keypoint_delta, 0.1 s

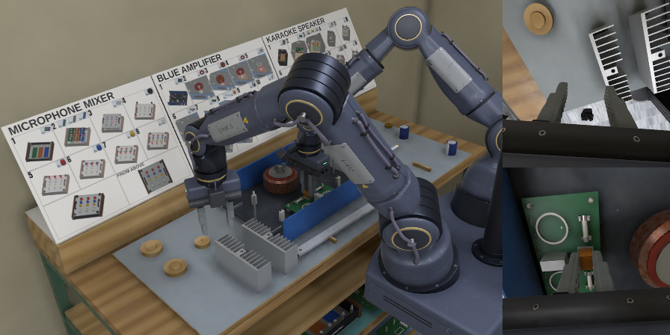R 105 828 1243, 0 100 0, -67 0 74, 15. L -120 718 958, 0 100 0, 96 0 28, 46. Base. Camera 1730, -3 51 86, 100 6 0

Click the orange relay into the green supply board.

R500510500491499511511499489 L500500500 B500500500
